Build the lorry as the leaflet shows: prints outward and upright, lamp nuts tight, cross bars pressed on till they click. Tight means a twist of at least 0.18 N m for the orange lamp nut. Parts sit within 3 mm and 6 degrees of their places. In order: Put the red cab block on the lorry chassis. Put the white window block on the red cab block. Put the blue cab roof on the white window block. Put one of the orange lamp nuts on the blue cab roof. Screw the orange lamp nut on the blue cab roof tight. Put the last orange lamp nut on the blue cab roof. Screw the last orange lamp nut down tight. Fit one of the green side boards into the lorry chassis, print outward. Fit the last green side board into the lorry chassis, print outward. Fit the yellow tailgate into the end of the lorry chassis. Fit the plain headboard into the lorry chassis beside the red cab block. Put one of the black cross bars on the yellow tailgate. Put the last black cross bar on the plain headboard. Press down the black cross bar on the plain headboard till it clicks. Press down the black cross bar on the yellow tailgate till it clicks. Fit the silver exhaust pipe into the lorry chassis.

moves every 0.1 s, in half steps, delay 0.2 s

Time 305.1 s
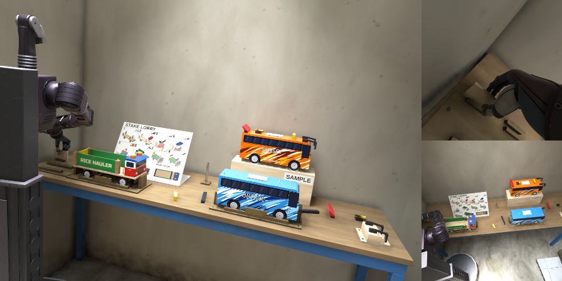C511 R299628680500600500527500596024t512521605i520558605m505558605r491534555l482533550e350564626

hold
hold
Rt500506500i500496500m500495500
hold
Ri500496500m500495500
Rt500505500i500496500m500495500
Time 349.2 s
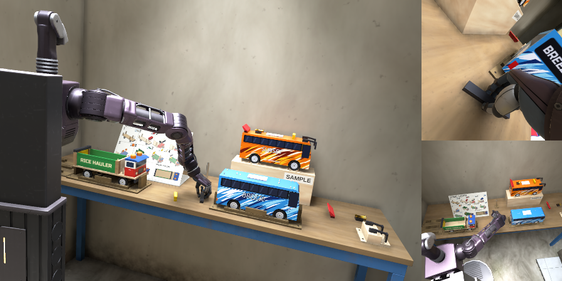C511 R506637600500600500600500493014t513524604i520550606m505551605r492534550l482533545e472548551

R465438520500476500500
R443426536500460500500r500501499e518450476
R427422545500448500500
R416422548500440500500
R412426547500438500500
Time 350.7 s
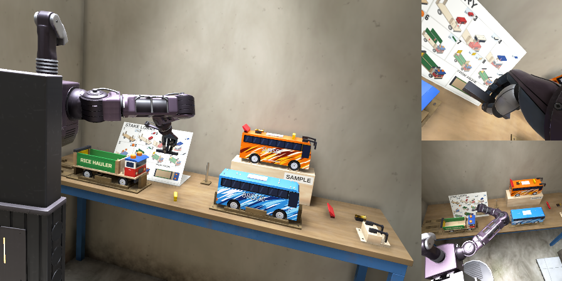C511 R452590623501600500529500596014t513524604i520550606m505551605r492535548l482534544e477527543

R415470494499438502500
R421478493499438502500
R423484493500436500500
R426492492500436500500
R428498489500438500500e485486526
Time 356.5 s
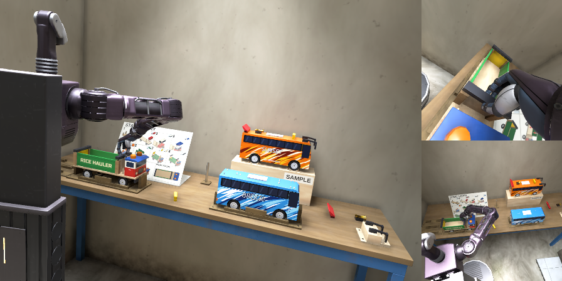C511 R404602618498600494407500537014t513523605i520549605m505551605r492536549l482534544e464535565

R499498497500498500500
R499500497503498499500
R498500496504498501500
R497502498506498499500
R498502496507500497500
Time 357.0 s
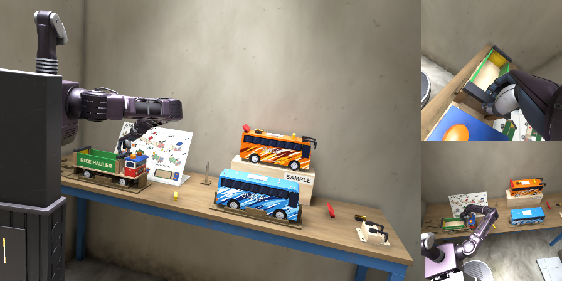C511 R404602618498600495406500535014t513523605i520549605m505551605r492536549l482534544e464535565

R498502496507500497500
R498502496506500499500
R498504499506500499500
hold
R498500499
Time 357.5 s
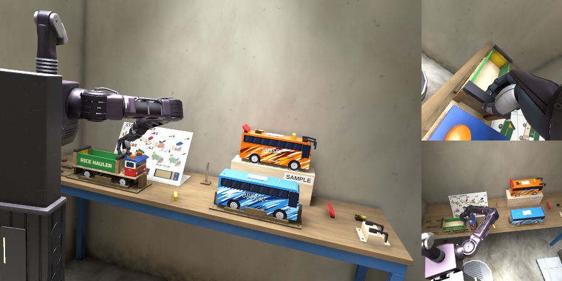C511 R404603618500600500406500535014t513523605i520549605m505551605r492536549l482534544e465535564

hold
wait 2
Rt500507498i500497499m500498499
Rt500502500i500499500m500499500
Rt500499500i500501500m500501500
Rt500497500i500503500m500503500
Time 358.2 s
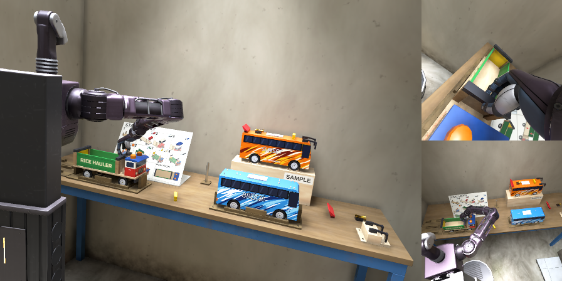C511 R404603618500600500406500535015t513523605i520550606m505551606r492536549l482534544e465535564

Rt500495500i500505500m500505500
Rt500491499i500512499m500510499r500498502l500500501
Rt500496500i500510500m500508500r500499504
Ri500506500l500499505
Rt499502500r500500503
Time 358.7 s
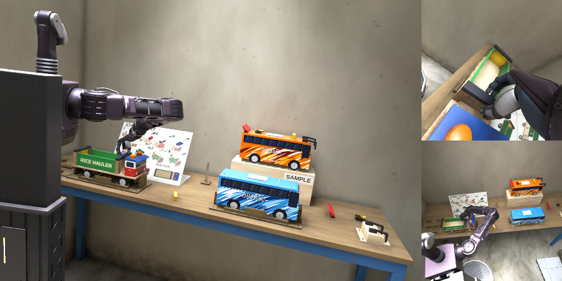C511 R404603618500600500406500535032t513515605i520560605m505560605r492534550l482534545e465535564

Rr500500502
R498498499
R498488499r500500502
R498476499l501500501
R497462498e504478498
R497454498r500499501e502472497
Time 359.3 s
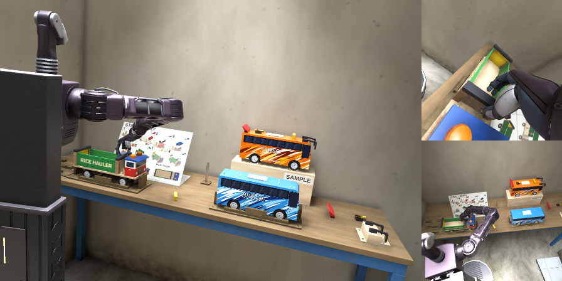C511 R404601618500600500406500535032t512517605i520561606m505561606r492534555l482533549e465534564

R498460499
R498474499
R498488499
hold
hold
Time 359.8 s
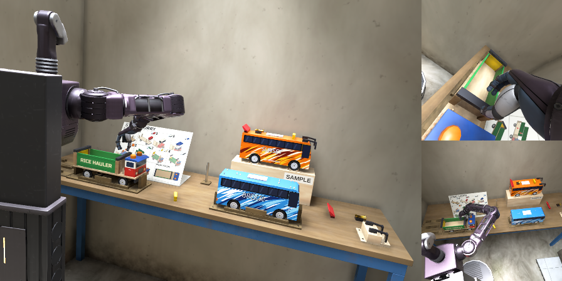C511 R404593618500600500406500535032t512517605i520561606m505561606r492533556l483533550e466530563

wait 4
R498500496
hold
hold
hold
Rt504502500i500504500m500501500
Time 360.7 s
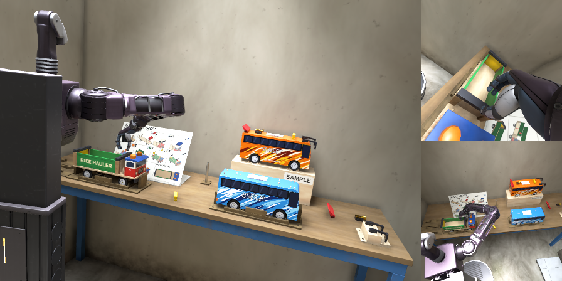C511 R404593618500600500406500535032t512517605i520561606m505561606r492533556l483533550e466530563

Rt524512498i501519499m500510502r500500504l500499501
Rt541530488i502538492m500529502r499506526l499500514
Rt541546474i502546483m499554490r494539545l494517533
Rt519554463i501539479m498554481r495583526l487552532
Rt497545466m498537480r497578505l484566511
Ri500510491m499516487r496549485l486553491
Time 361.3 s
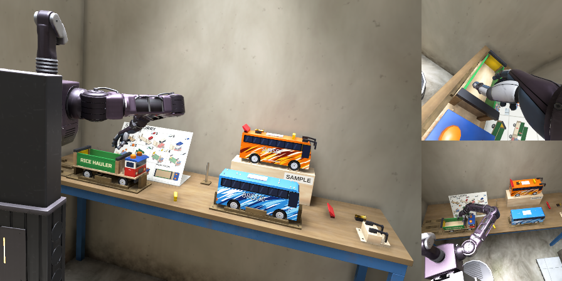C511 R404593618500600500406500535038t560559583i522609592m505611600r490568602l478548583e466530563

Rt495510492i499500500m500504496
Rt497497502i494481515m499484511r499496503l498506495
Rt495483510i491454524m499439515r501462514l502484509
Rt485471511i494432518m501415488r504427497l510449508
Rt475463503i498439506m502430464r505427467l515436486
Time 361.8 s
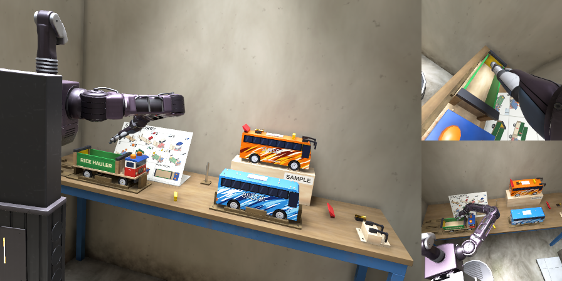C511 R404593618500600500406500535001t547576571i515590603m503589605r487594599l466591581e466530563

Rt475468496i500463498m503467460r504455458l513451468
Rt482478496i500485497m501493479l508481469
Rt490489497i500495498m500499493l504497485
Rt495496498i500498500r500500495l501499495
R497496501500498500500i500499500l501499496
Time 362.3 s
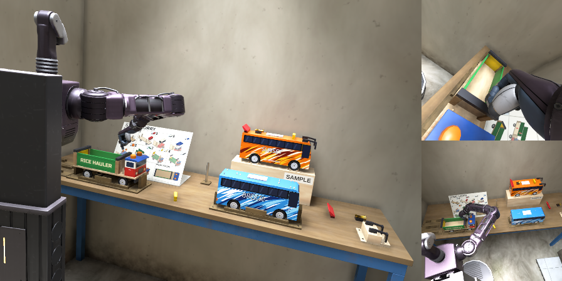C511 R404593618500600500406500535000t520539570i514542605m505537564r492533559l481533554e466530563

R501490503500492500500t499499498m500500499l500500497
R501492503498488499500t499499499i500499500r500500499
R502506501500488500500
R500516500500492500500
R498520499
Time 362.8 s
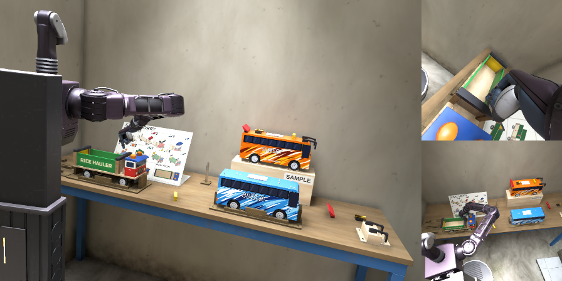C511 R404593619500600500404500529000t518537568i514541605m505537562r492533556l481533550e465531564

R497514498
hold
hold
hold
hold
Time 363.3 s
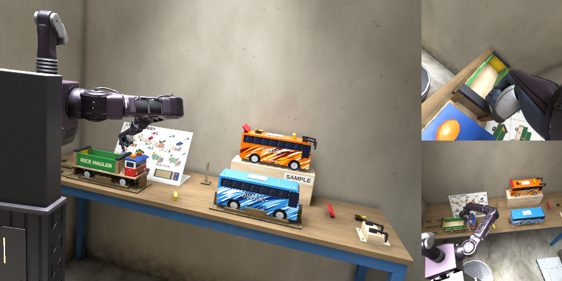C511 R404596619500600500404500527000t518537568i514540605m505537562r492533556l481533550e465532564

hold
R500508500
R500518500
R500524500
R497520501
R496516499
R496512499
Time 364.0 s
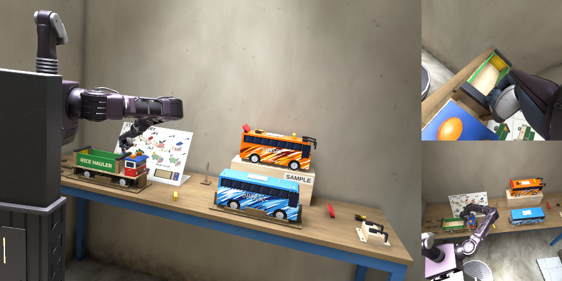C511 R405600619500600500404500527000t518537568i514540605m505537562r492533556l481533550e464535565

R496516499
R496520499
R496524499
R497528498
R497532498498498499500
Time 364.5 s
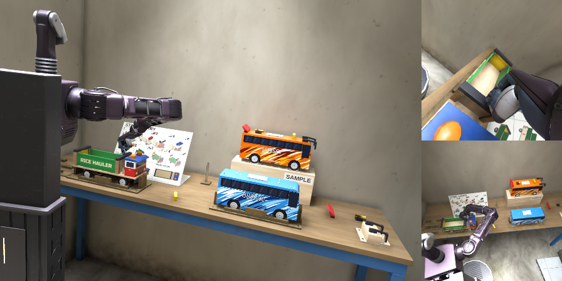C511 R403601620499600501404499528000t517537567i515535603m505537562r492533556l481533550e464535565

R497534498
R498538496i498509504
R499540494i498512505
hold
Ri497516506
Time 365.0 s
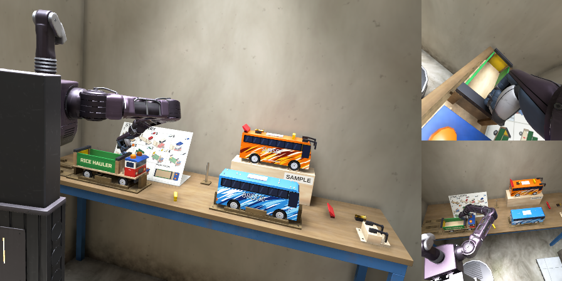C511 R402601620499600501404499527000t517536568i517528599m505537562r492533556l481533550e462536567

R504538493i497517507
Ri497519507
Ri496521508
Ri496523508
Ri496524508
R504534493i495525508
R508526491i495527508
R513516492i495528508e508500491
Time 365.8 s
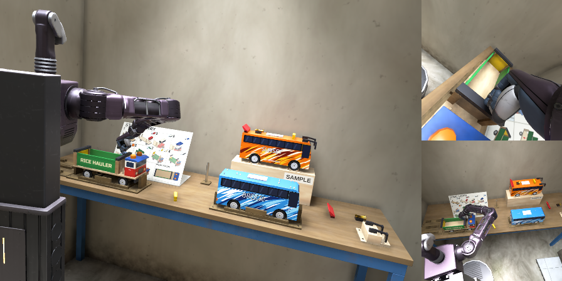C511 R402601620500600501404500527000t517536568i516530600m505537562r492533556l481533550e462536567

R515506491i495528507e508496491
R511498495i495527505
R504488498i496526503
R498480499
R497474498i499504500
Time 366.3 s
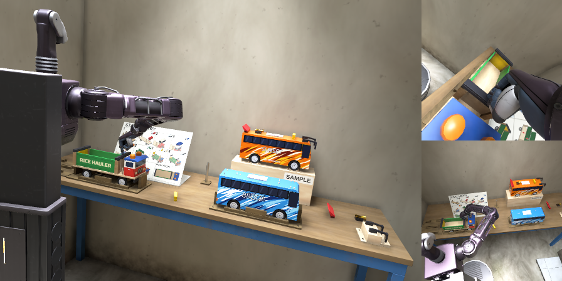C511 R405599619500600500404500527000t517537568i512558608m505537562r492533556l481533550e464534565

R497480498i502487498
Ri503483497
R498498499i502487497
Ri501494498
hold
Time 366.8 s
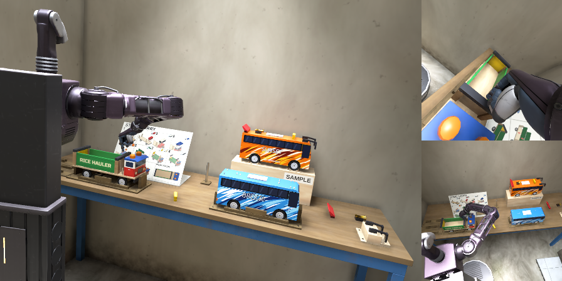C511 R405596619500600500404500527000t517537567i515541605m505537562r492533556l481533550e465533564

hold
R496510499
R493520500i500501501
R494524498
R496520499
R496516499i499502501
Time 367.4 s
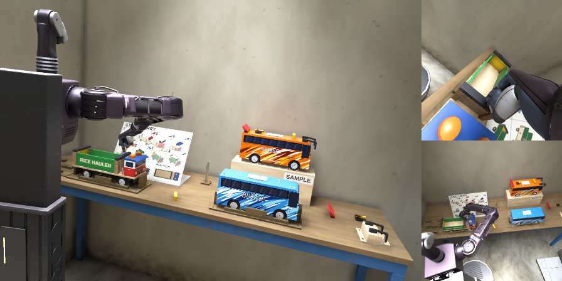C511 R404598619500600500404500527000t517537568i515539604m505537562r492533556l481533550e464534565

R496514499
R496516499i499501501
R496520499i499503501
R494524498
R494526498i498508503
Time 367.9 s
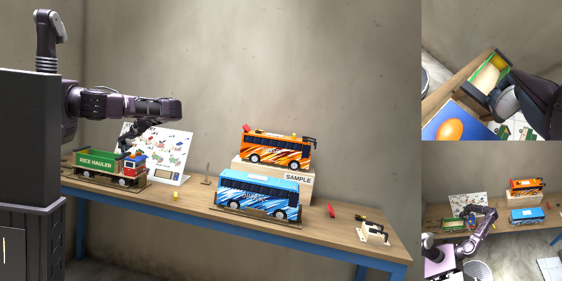C511 R403600619499600501404499527000t517537567i515535603m505537562r492533556l481533550e463536566

R494530498i498510504
R495534497i498512505
R495536497i497515507
R498538496498500499500i496521509
Ri496521509
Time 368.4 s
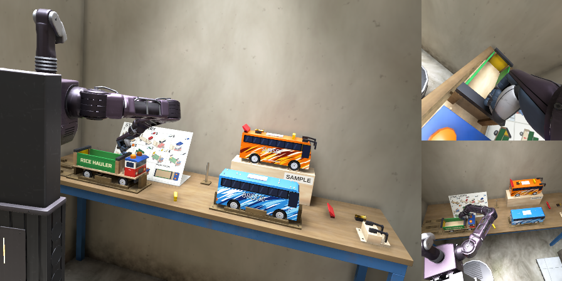C511 R401602620500600501404499527000t517537568i517526597m505537562r492533556l481533550e462536567

R502536494i495527511
Ri495525511
R503534492i494530512
hold
Ri494529511
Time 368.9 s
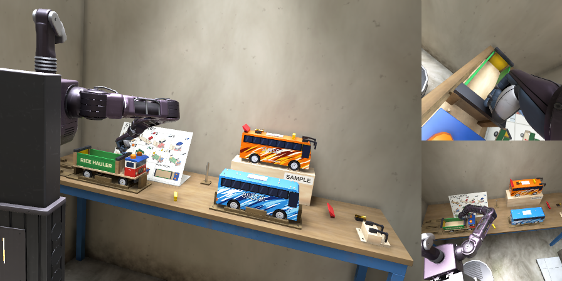C511 R401602621500600501404500527000t517537568i518524595m505537562r492533556l481533550e461536568

R502536494499500502500i494533511
R502534494i494533510
R506526492i494534510
R510516492i493535510
R513506492i494534509
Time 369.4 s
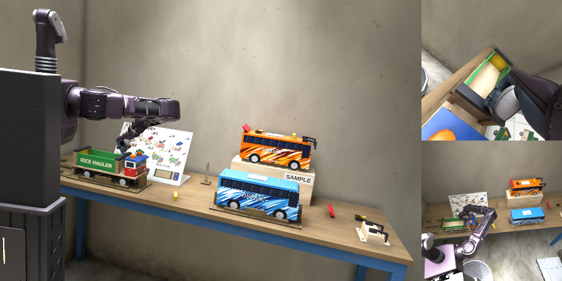C511 R402601620500600501404500527000t517536568i517528599m505537562r492533556l481533550e462536567

R511496495i494531506
R504486498i495528504e506488494
R497480501i496522501
R497476498i500498500
R498482496i502487498
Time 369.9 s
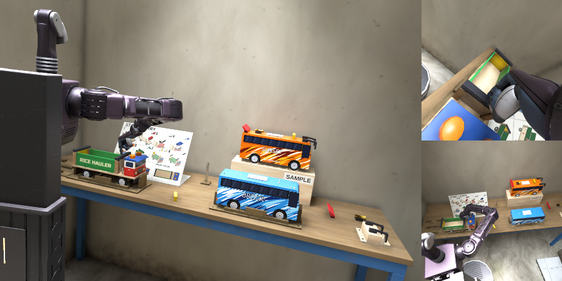C511 R404599619500600500404500527000t517537567i512559608m505537562r492533556l481533550e464534565

Ri502484498
R498498499i502488498
Ri501492498
Ri501494498
hold
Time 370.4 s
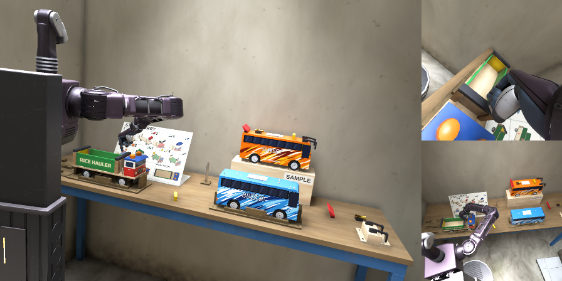C511 R404596619500600500404500527000t517537567i514545606m505537562r492533556l481533550e465533564

hold
Rt500500502i500502501m500500501
Rt499499515i499515504m500501510
Rt497484532i500532503m499509527
Rt496464534i502540499m499533539l501500500
Rt496455522i504535497m500550532
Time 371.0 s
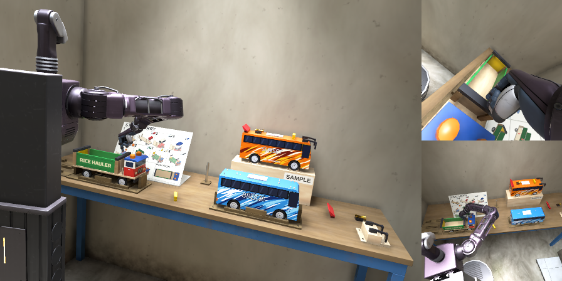C511 R404596619500600500404500527005t516532590i514560608m504539581r492533556l481533550e465533564

Rt498466507i505523496m501541516
Rt499483499i504512497m502525503
Rt500494499m501510500
Rt500497499
hold
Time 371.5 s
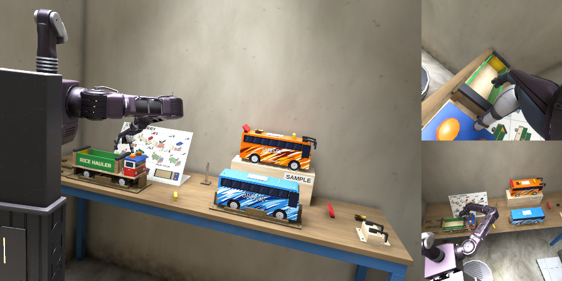C511 R404596619500600500404500527081t513491604i519589604m505588606r492533556l482533550e465533564

Rt500512501i500488501m500489500
Rt500513501
Rt500514500i500488500m500489499
Rt500511500i501490500m500489500
Rt500502500i501500500m500499500
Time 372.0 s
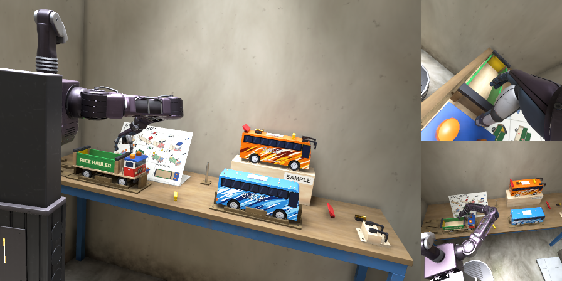C511 R404596619500600500404500527060t513504604i519576605m505577605r492533556l482533550e465533564

Rt500510500i500495500m500494500r500500499l500500499
Rt500504500i500496500m500495500l501500500
Ri500496500m500495500
Rt500502500i500499500
Rt501514498i499494499m500494499r500501499l500501499
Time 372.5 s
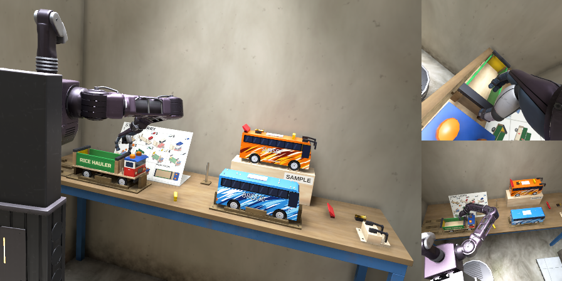C511 R404596619500600500404500527046t513511605i520569606m505570605r492533555l482533550e465533564

Rt500503500i500496500m500495500r500500501l499500500
Rt500503500i500495500m500495500r500500501
Rt499501500i500495500m500495500r500500501l500500501
Rt500503500i500495500m500495500
Rt500503500i500495500m500495500
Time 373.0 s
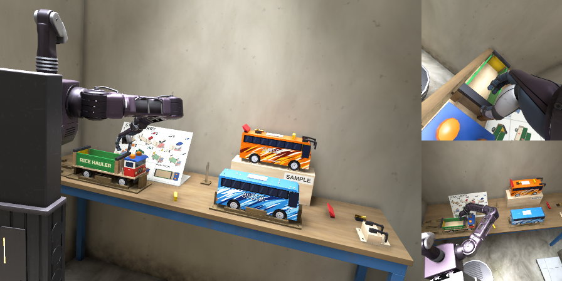C511 R404596619500600500404500527034t513517604i520564605m505563605r492534556l482533550e465533564

Rt500503500i500495500m500495500
Rt500503500i500495500m500495500
Rt500503500i500495500m500495500
Rt500503500i500495500m500495500
Rt500503500i500495500m500495500
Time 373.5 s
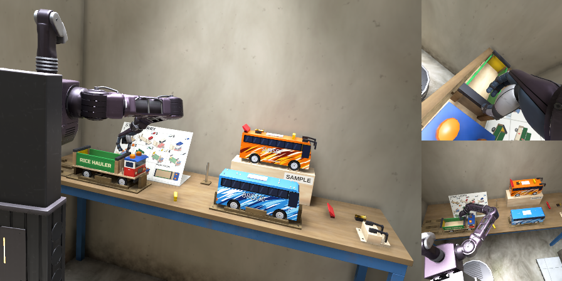C511 R404596619500600500404500527021t513522604i520556605m505556605r492534556l482533550e465533564

Rt500503500i500495500m500495500
Rt500498500i500495500m500495500
Ri500495500m500495500
Ri500495500m500495500
Ri500494500m500495500
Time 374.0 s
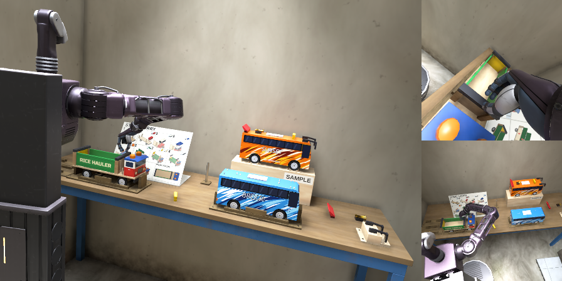C511 R404596619500600500404500527013t513523604i520549606m505548605r492534556l482533550e465533564

Rt500501500
Rt501513497i499495497m500495497r500500499l500500499
Rt500505500i500498499m500498499l501500500
Rt500504500m500499500
Rt499501502
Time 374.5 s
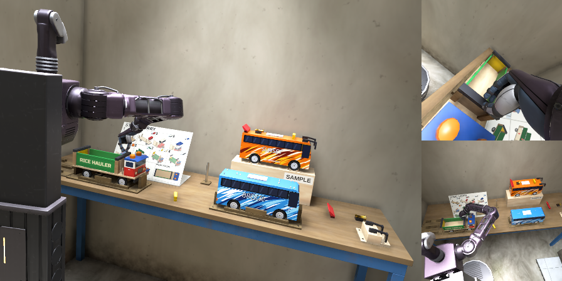C511 R404596619500600500404500527000t513529603i519541604m505542604r492534555l482533550e465533564

Rt499503501i500500501m500500501
Rt500504500
Rt500506500
Rt500506500
hold
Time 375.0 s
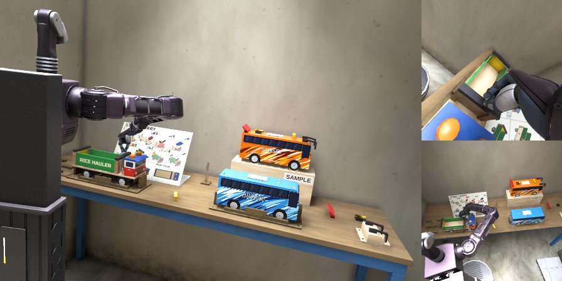C511 R404596619500600500404500527000t513532604i520542606m505542605r492534555l483533550e465533564

Rt501511496i499494498m499495497l500500499
Rt501508497i499496498m500496498r500500497l500500498
Rt500502499i500498499m500498499
Rt500502499l500500498
hold
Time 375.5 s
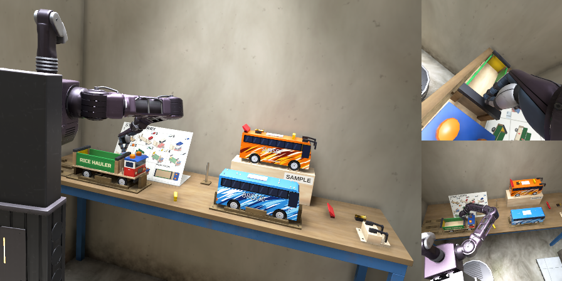C511 R404596619500600500404500527000t512535605i520540605m505542605r492534553l482533548e465533564

hold
Rt501505498m500498499
Ri499500500r500501500
hold
Rr500501499
R497502498l500501499
R495510497
R493518496
R495518497
R498514499
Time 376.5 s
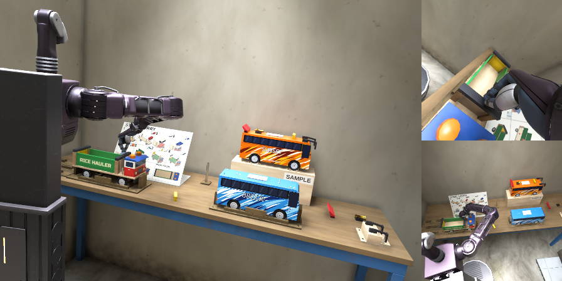C511 R403598619500600500404500527000t512534604i519540605m506541605r492535551l482534546e464534565

R498512499
R498512499
R498516499t501510497i500497499m499497499
R498522499t503520492i498492496m499492496r500500499
R498528499t504530485i496487494m498488493r500500498l500500499
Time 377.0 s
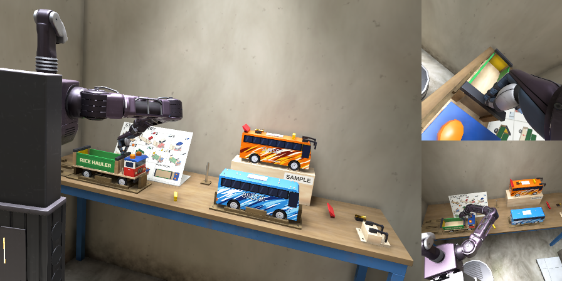C511 R403600619500600501404499527000t512534604i519540605m505541604r492535551l482534546e464535565

R497532501l500500498
R497536501t504528486i496490495r500500498
R496538499t502517493i498496498m499495498r500501498l500501498
Rt502513495i498499499m499497498r500501499l500500499
Rt502512495r500500501l500500501
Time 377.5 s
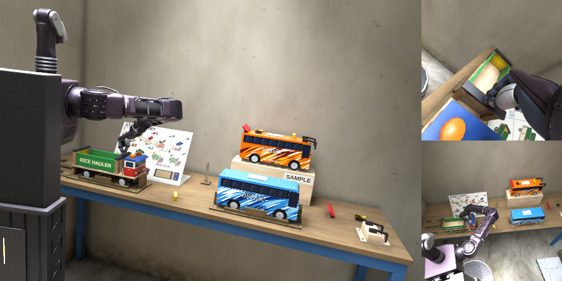C511 R404600619500600502404499528000t512536604i520537604m505539603r492535549l482534545e464535565

Rt504525488i497493496m499491495
Rt505529485i497490495m499489494r499500500l501500500
Rr499501498
hold
R494536501l500501499
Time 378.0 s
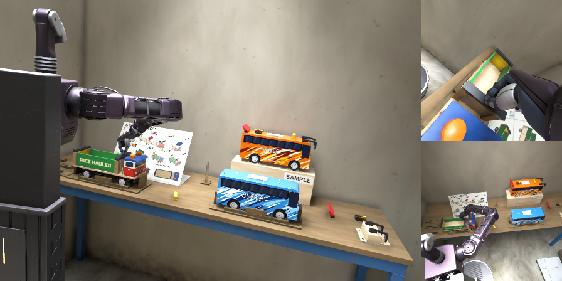C511 R404600618500600502404500528000t511535604i518537604m504538604r492535549l482534545e464536565

R494530501t504526487i498492496m499492495
R494522501t504525488i498493496m499493495
R494512501
R496502502i500492496m499493495
R497494501t505528486i501491496m498492495e500492500
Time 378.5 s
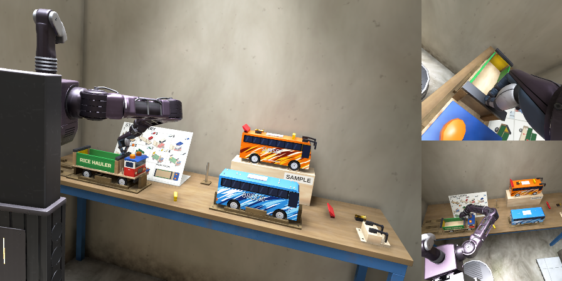C511 R403600618500600501404500527000t511534605i515538603m505538603r491536548l482535543e464535565

R497486501i500490495m498492494
R498486499500506500500t504524488
R498492499500516500500t503521489i498490495m499493495
R498496499500530500500t503523488i497489495m498492495
R498498499500542500500t504525486i498487494m499491494
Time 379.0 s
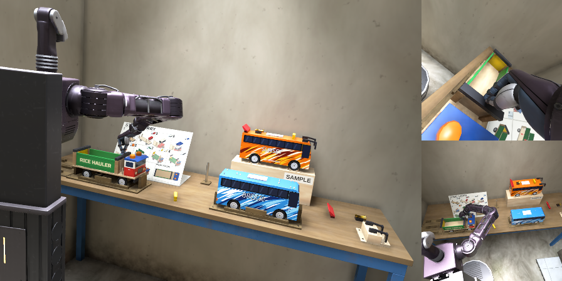C511 R403598619500600500405500532000t512537604i518540605m505538603r491536548l482535543e464533564

R498498499501550498500i499485493
R497498498501554498500t503519490i498490495m499493496r500501499l500500499e503464495
R497496498500556500500t502512494i500495498m499497499r500501498
R497496498499556502500t501504498i500501500m500501501l500501498
R498496499500558500500t501500499i500502501m500502501r500500499l500500499
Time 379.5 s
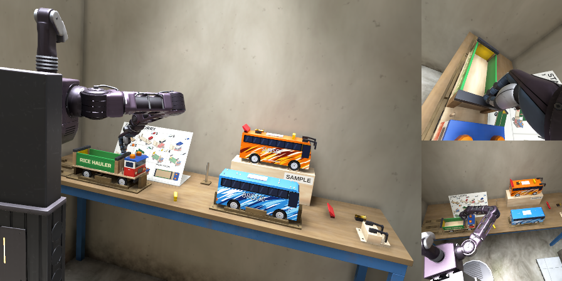C511 R403597619500600500430500571000t512538603i521539604m504539604r491537546l481535543e466527563

R500498500500558500500r500499502l501499502
R499498502500558500500t500500499r500499503
R499496502502558501500r500499504l501499503
R497496501502558501500m500501501
R498496499500558500500r500499502l500499502e481508521
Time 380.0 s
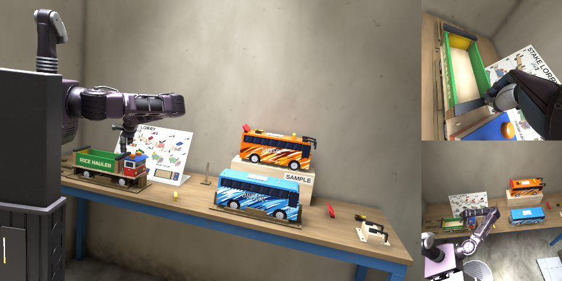C511 R404597619500600500468500595000t513536603i521541605m504540604r491536549l482534544e466531563

R497498498500556500500
R497498501501554498500
R498500499500546500500e472498527
R498498499500538500500e475482527
R498498499500524500500
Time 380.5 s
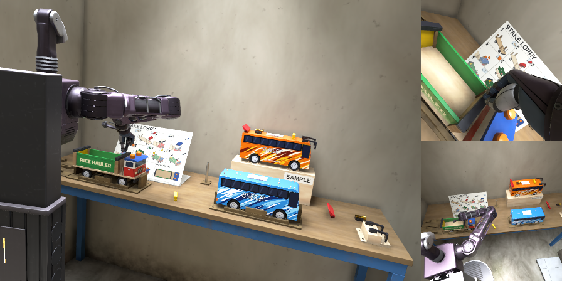C511 R404596619500600500514500599000t513536603i521541605m504541605r491535551l482533546e460533569

R498498499499516497500
hold
R498500499500502500500
hold
R497498498500500500500
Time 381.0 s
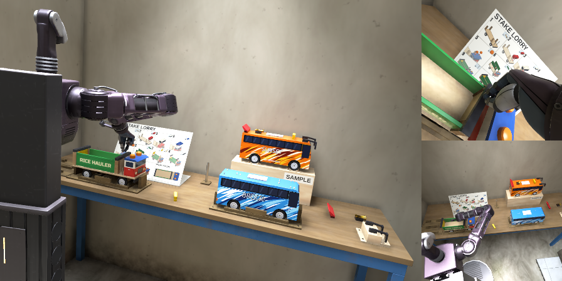C511 R404596619500600500527500596000t513536603i521541605m504541605r491535551l482533546e457531572

R497498498t500502500
hold
hold
R503504514
R507508529
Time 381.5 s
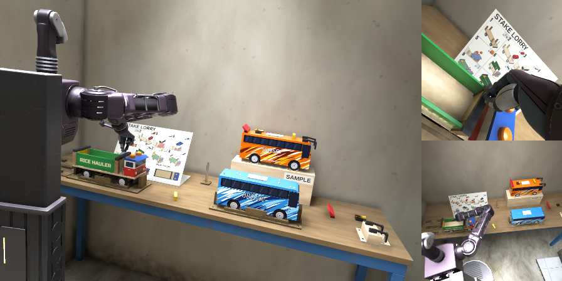C511 R403596619500600500527500596000t513536603i521541605m504541605r491535551l482533546e457531572

R512510537
R511508534
R506506523
R500506507
R498506499
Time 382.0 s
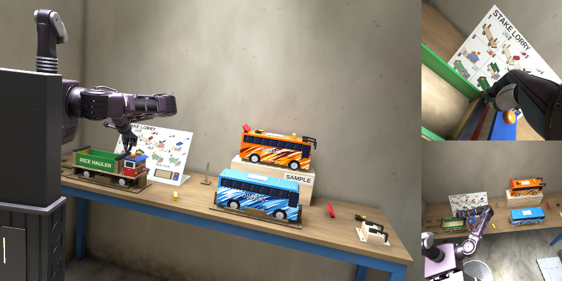C511 R406598627500600500527500596000t513536603i521541605m504541605r491535551l482533546e457532573

R499506497
R498504499
hold
hold
R496504499
